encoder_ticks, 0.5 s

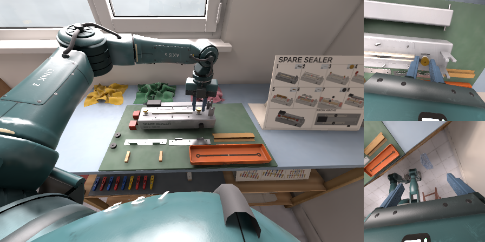R joints 143 70 -107 110 -61 115 -137, 337 -341 305, 0 1 -100, 0 -100 -1, 110. L joints 103 20 -106 78 -76 82 66, 529 88 96, 1 0 -100, 20 -98 0, 27. Torso joints 248. Base. Head 18 45. Camera 107 25 438, 67 22 -71, 31 -95 0
3674,2844,831,3294,1357,3351,494,110,3216,2280,844,2935,1180,2977,2802,27,248,0,0,2048,2252,2559

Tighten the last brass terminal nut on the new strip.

3675,2843,832,3293,1357,3352,494,110,3245,2273,801,2934,1216,2951,3291,27,247,0,0,2048,2251,2559
